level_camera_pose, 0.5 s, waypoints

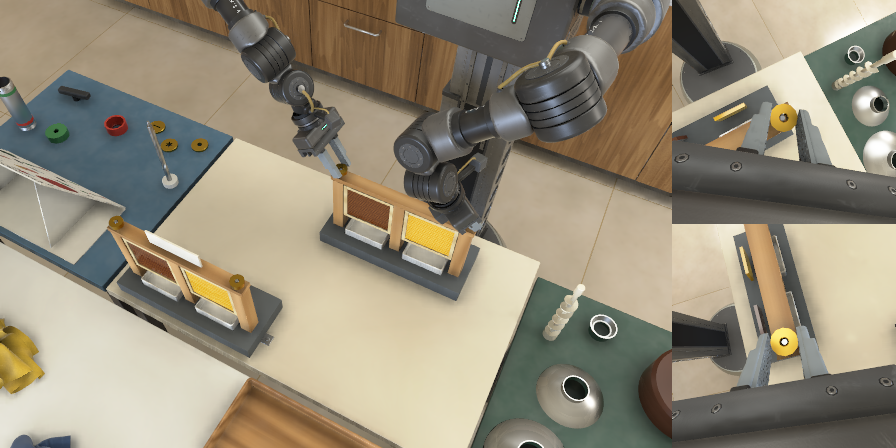R -1 974 842, 46 84 -29, -53 0 -85, 29. L 264 969 697, 51 83 21, 37 0 -93, 28. Base. Camera 1210, -1 82 58, 100 1 0
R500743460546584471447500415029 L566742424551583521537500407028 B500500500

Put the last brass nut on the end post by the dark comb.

R500743460546584471447500415000 L566744424551583520537500407000
